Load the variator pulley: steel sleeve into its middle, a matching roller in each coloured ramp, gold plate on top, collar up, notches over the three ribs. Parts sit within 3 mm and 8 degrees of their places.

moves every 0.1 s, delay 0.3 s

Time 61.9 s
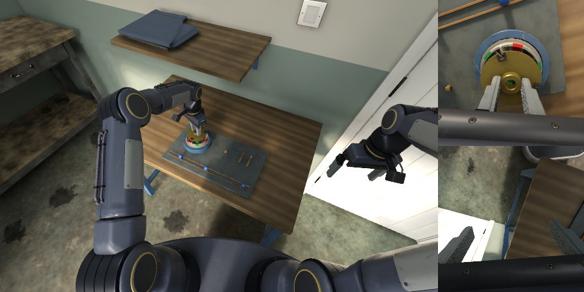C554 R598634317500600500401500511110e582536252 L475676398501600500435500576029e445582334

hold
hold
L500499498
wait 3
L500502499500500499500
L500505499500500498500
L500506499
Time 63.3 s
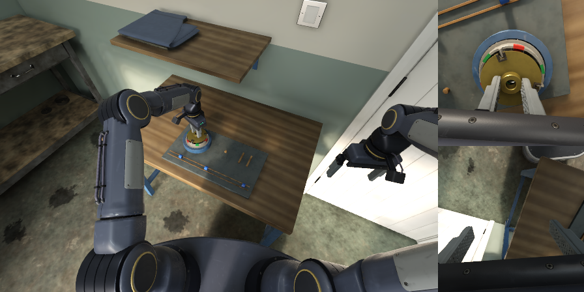C554 R598635317500600500401500511110e582536252 L475679398502600500435501576029e444584334

hold
hold
hold
hold
hold
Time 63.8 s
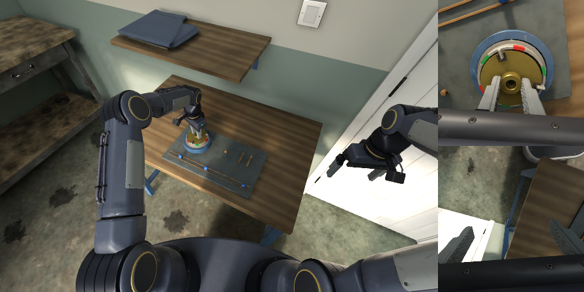C554 R598635317500600500401500511110e582536252 L475681398502600500435501576029e445585335

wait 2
L499495499
L499489499
L498479498
L496470496501500500526
L490463491
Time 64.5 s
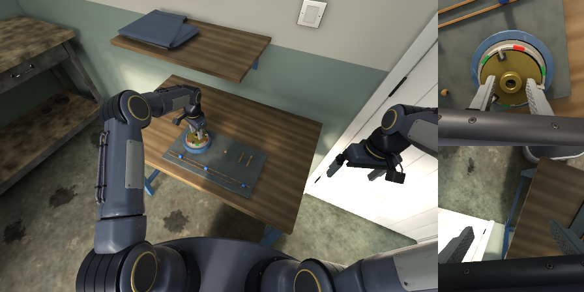C554 R598635317500600500401500511110e582536252 L475680398502600500435501576044e444585335

L485460485
L481466483
L481476483
L485486487
L491492491
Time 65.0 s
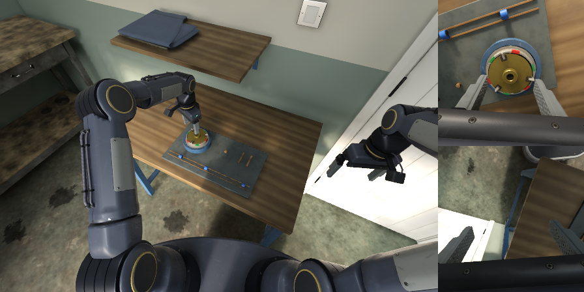C554 R598635317500600500401500511110e582536252 L470663394502600502435500576070e440573329

L495496495
hold
hold
hold
hold
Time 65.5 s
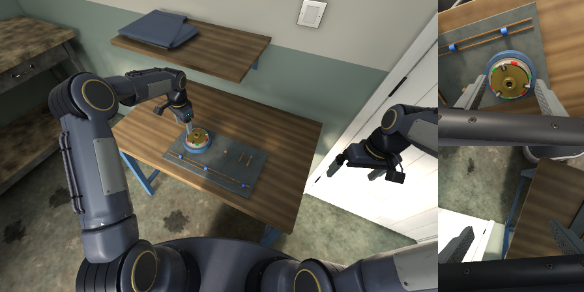C554 R598635318500600500401500511110e582536252 L464657389502600501435500576070e435566323

hold
hold
hold
hold
hold
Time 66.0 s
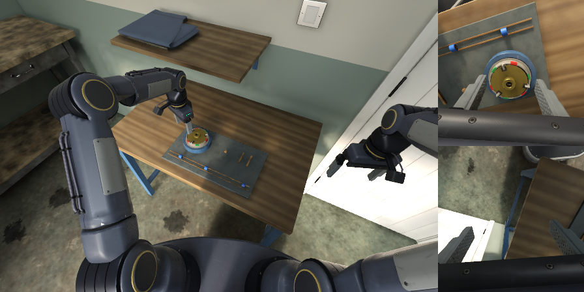C554 R598635318500600500401500511110e582536252 L464657389502600501435500576070e435566323

hold
hold
hold
hold
hold
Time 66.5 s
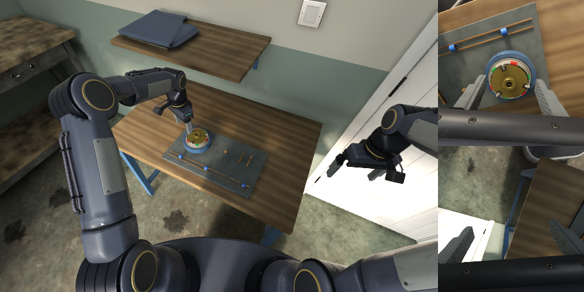C554 R598635318500600500401500511110e582536252 L464657389502600501435500576070e435566323

done
